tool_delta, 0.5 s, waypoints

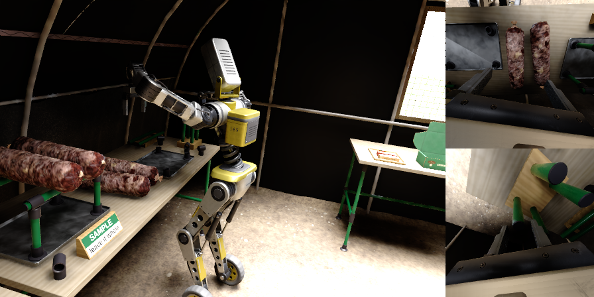R -126 548 2352, -10 98 18, -88 0 -47, 46. L -394 347 1561, 0 100 0, -49 0 -87, 110. Base. Camera 732, 3 30 95, 99 -11 0

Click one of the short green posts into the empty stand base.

R510499550500500500496 B500500500
